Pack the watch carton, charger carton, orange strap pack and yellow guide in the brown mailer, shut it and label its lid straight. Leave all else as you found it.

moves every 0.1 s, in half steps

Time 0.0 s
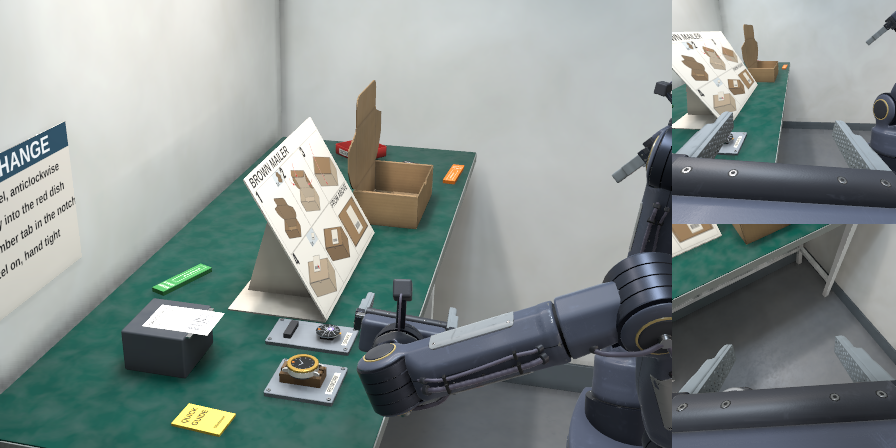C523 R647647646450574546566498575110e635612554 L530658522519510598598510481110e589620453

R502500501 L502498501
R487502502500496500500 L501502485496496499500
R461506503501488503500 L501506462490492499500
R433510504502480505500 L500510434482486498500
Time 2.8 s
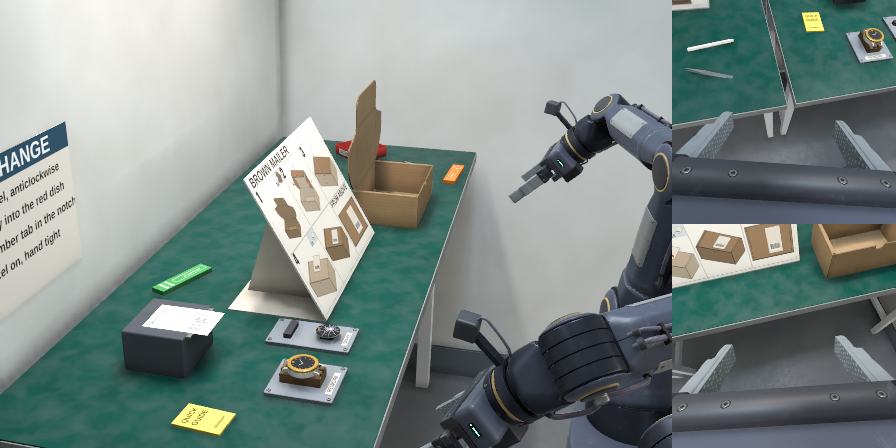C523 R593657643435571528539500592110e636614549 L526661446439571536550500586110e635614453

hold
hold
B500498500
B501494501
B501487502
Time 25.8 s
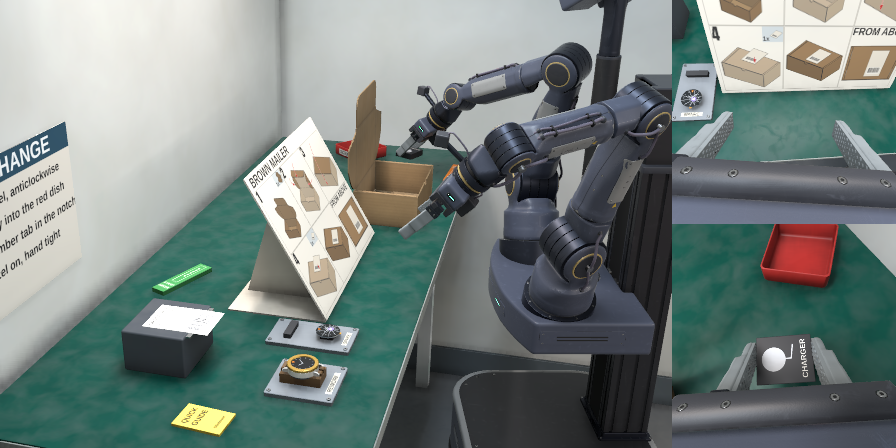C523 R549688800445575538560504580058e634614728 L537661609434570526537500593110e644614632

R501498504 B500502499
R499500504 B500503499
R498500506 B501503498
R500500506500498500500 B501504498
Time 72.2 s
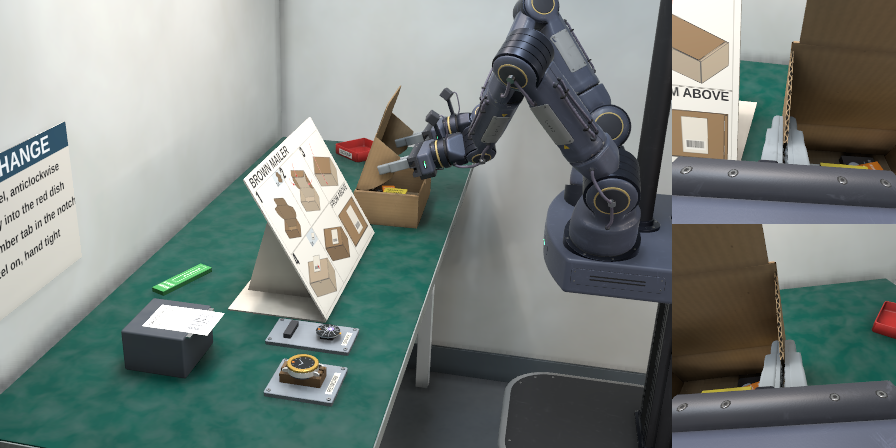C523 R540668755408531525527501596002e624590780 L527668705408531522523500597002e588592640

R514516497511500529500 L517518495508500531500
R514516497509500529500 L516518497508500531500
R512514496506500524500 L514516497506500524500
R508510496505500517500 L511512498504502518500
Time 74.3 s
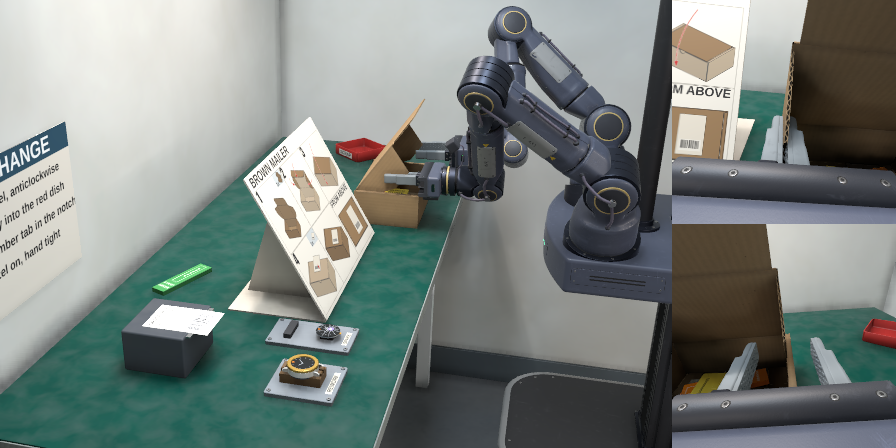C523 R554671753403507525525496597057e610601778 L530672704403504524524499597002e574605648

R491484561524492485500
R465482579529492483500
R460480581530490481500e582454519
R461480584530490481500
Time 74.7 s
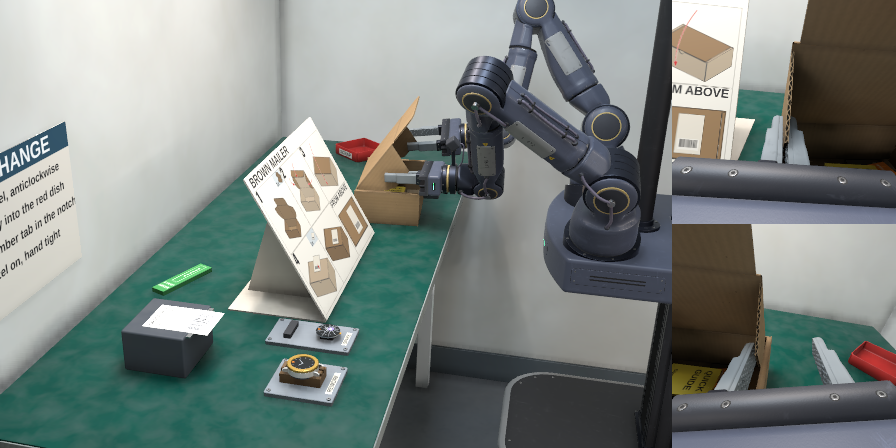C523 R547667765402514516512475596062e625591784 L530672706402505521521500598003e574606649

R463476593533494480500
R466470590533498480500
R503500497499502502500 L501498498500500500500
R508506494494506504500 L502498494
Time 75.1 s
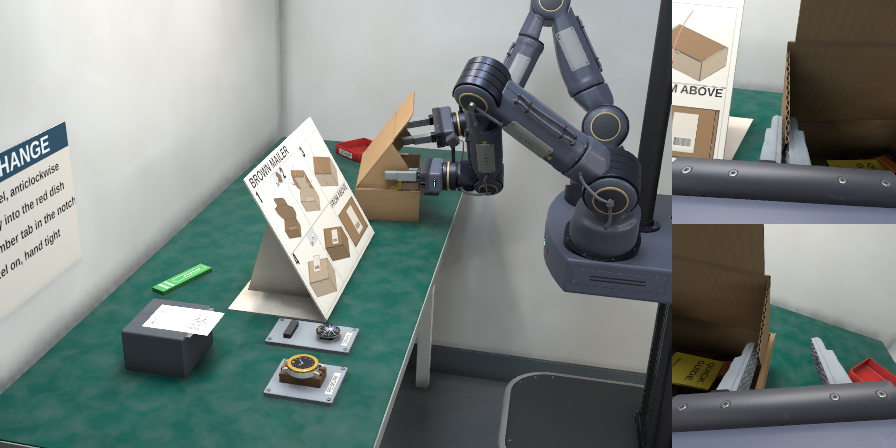C523 R545666766402519507501469595057e635587785 L531672709402505518518500598002e573607653

R498502506504504499505
hold
R501498509504504501500 L501498496
hold
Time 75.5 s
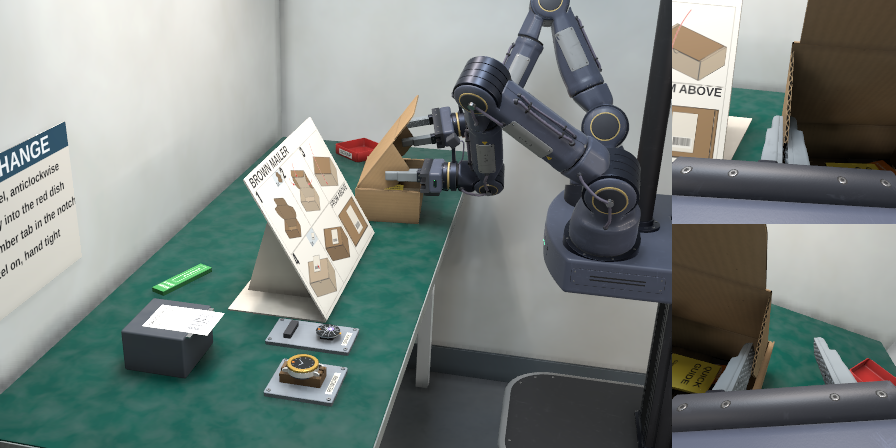C523 R544665767402520507500466594064e635587785 L531672709402505519520501598002e573607653

R501498504
R500498494
R500498481
R506500470
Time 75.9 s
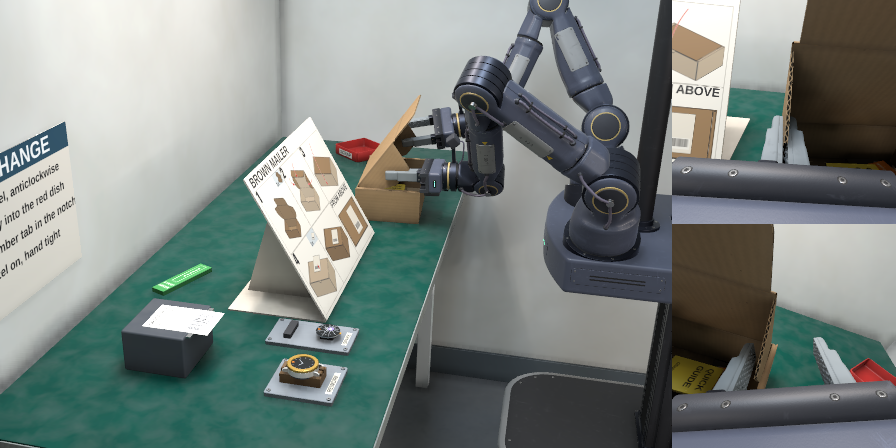C523 R544665765402519508501465594063e634587784 L531672709403505522522500598002e574606652

R520500469
R538498476
R555498482
R562498486
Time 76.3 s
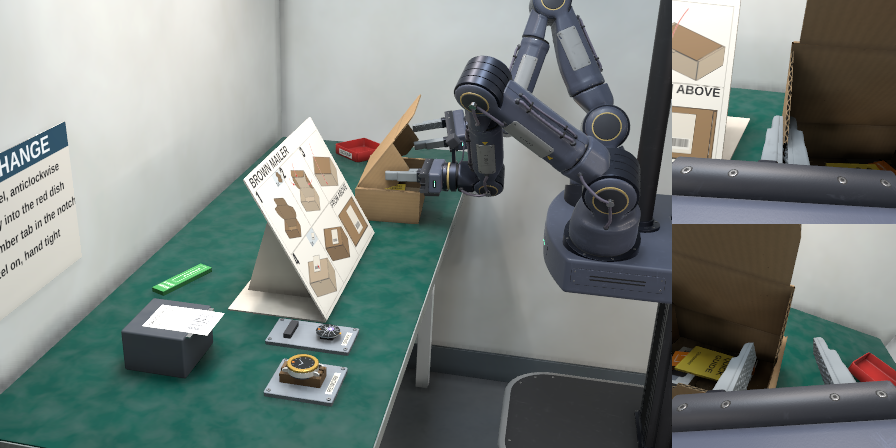C523 R553665760402519508501465594063e635586783 L531672709403505522522500598002e574606652

R557498489
R536498494
hold
hold
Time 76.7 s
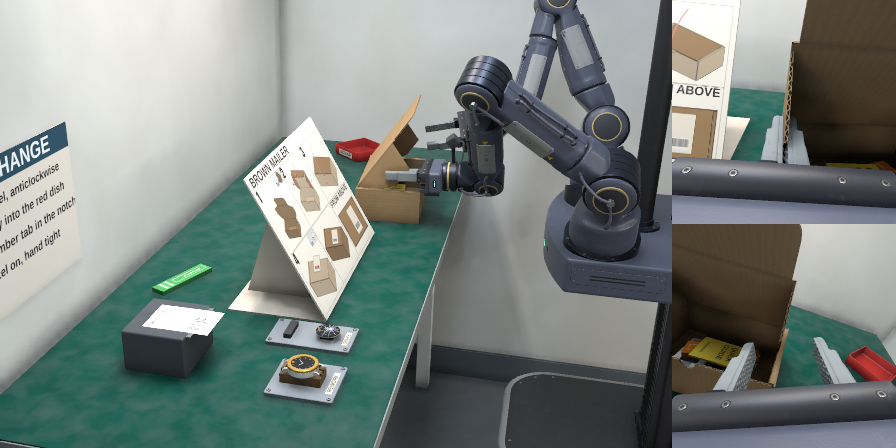C523 R559665759402519509501465594063e638584783 L531672709403506522522500598002e574606652

R501500498
R502498501500500500494
R509492522
R517482548
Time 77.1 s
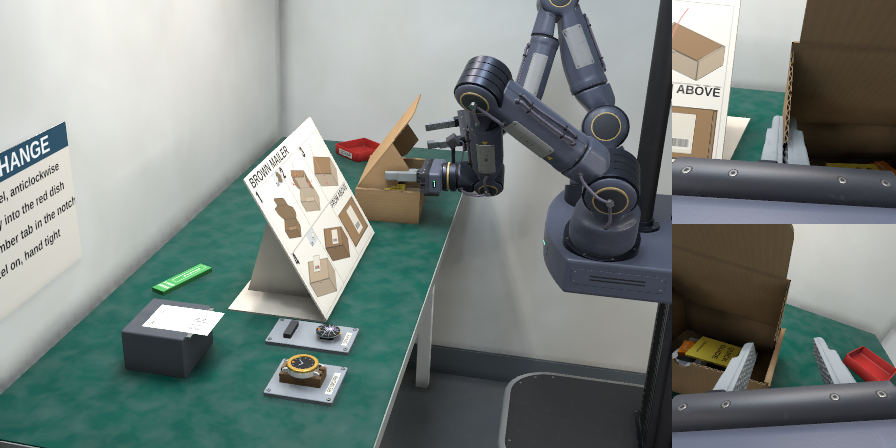C523 R559664762402519509501465594059e639584783 L531672709403506522522500598002e574606652

R522468569
R523454572503498499500
R517430542510492495500
R506408496519488490500
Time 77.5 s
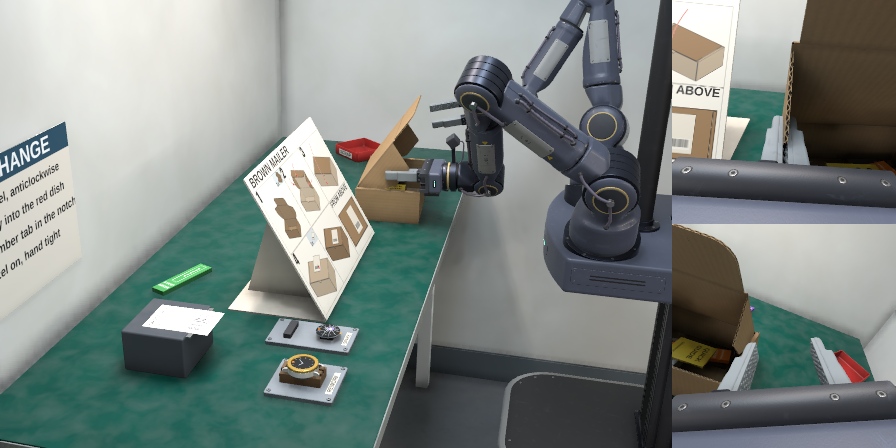C523 R563653774402521506497461592057e662578782 L531672709403505522522500598002e574606652

R496396463522484487500
R494396451522480487500
R488408451522476485500
R482424455521474482500
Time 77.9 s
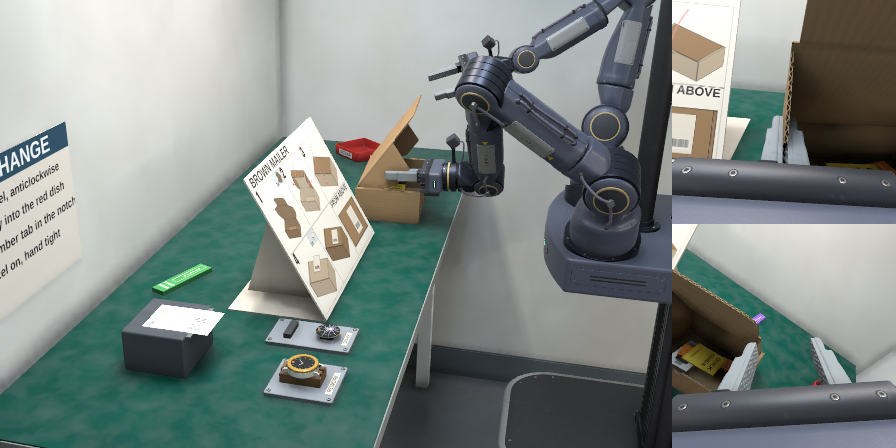C523 R561633764405531496479448583057e684577774 L531672709403505522522500598002e574606652

R477434458521472482500
R475446463519472481500
R472454465519472481500
R472462466518472481500
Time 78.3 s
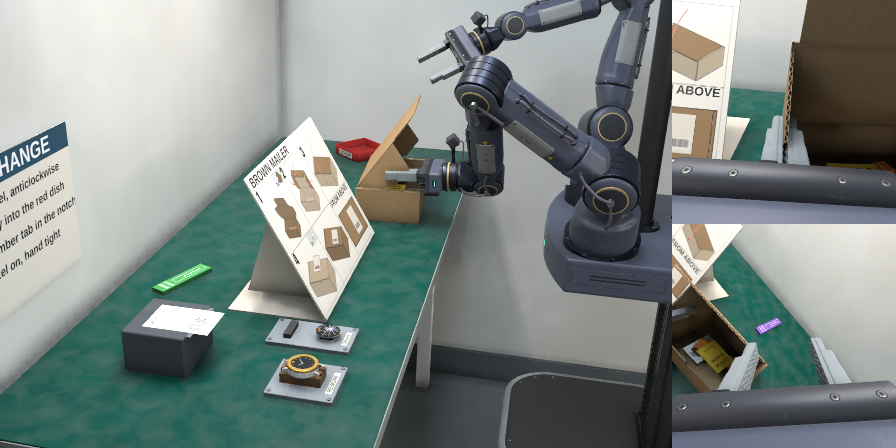C523 R555622757412545483457441568057e683577776 L531672709403506522522500598002e574606652

R473470469518470481500
R471478468515468482500
R470492470513468481500
R468504471511468481500
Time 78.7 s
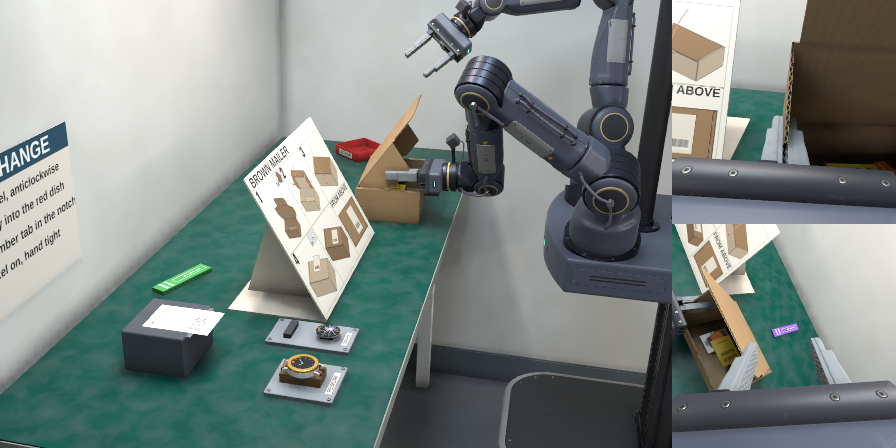C523 R548618751425559470435442549057e672576777 L531672709403506522522500598002e574606652

R466520475509468482500
R466532477505468480500
R468548478503468480500
R469556480502468482500
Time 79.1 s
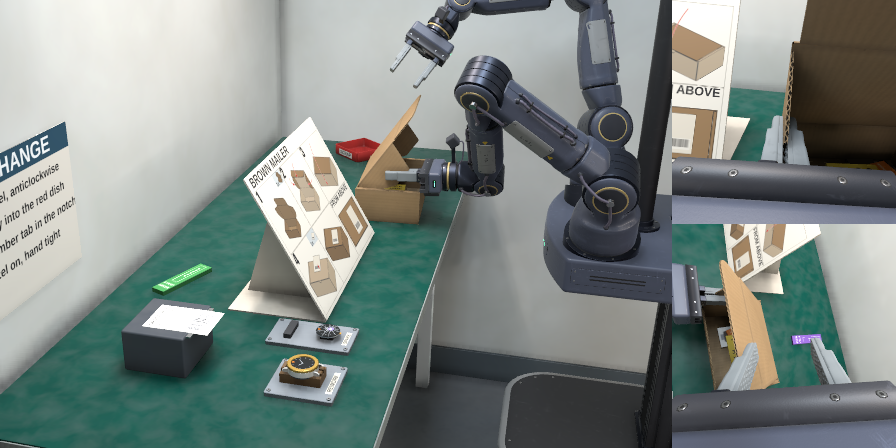C523 R541627746443570456418451529057e655577776 L531672709403506522522500598002e574606652

R474552484502474484500
R479540488500480487500
R490522492500490494500
R497506497499496497500
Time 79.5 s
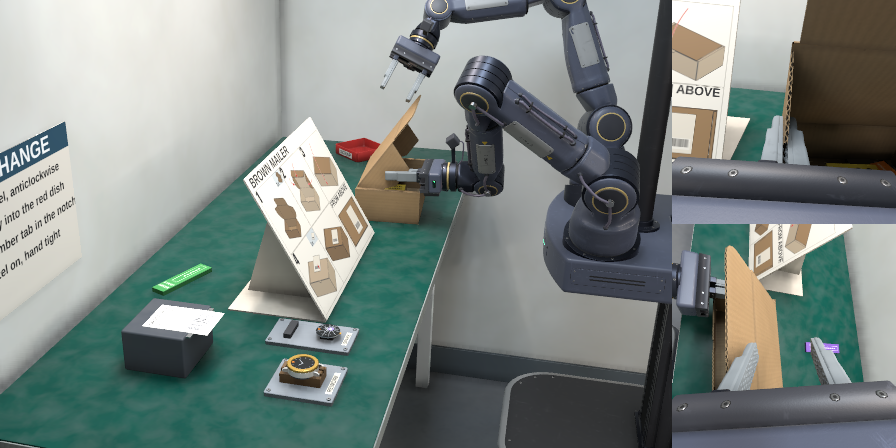C523 R537634744455574451411458518057e642580777 L531672709403506522522500598002e574606652

R503498499
hold
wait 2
R501498498
R501498496
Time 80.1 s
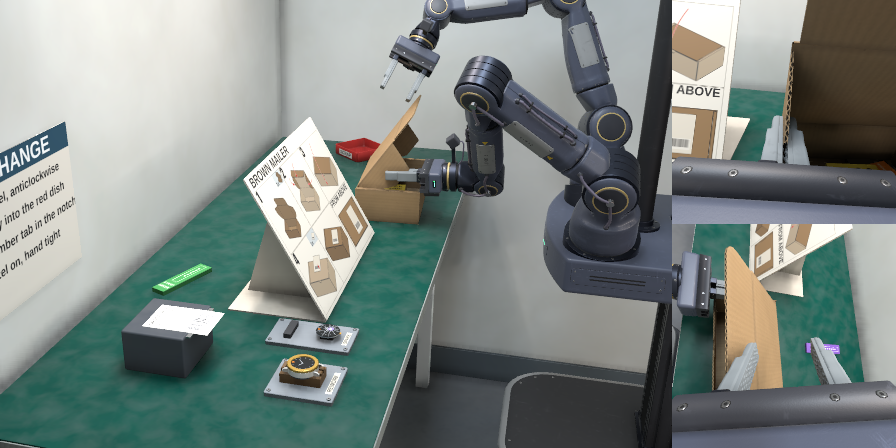C523 R537634744455574450411458518057e641580777 L531672709403505522522500598002e574606652

hold
hold
hold
R518508496
R533516491502498501500
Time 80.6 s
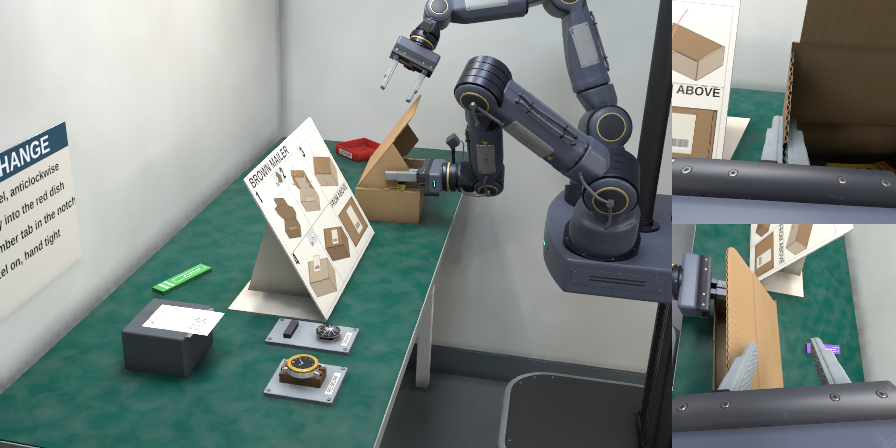C523 R538635743455574450411458518057e642580777 L531672709403506522522500598002e574606652

R535518491501498503500
R531518492501500504500
R525520494501500504500
R525524494
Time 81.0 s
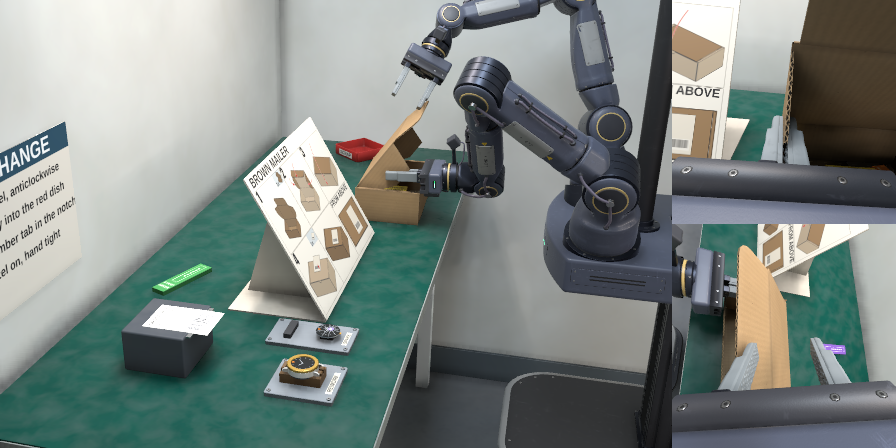C523 R544638742453573450412455517057e648579778 L531672709403504522522500597002e573607652

R523528495501500503500
R521532495502500505500
R518534496502498505500
R513534498502498505500
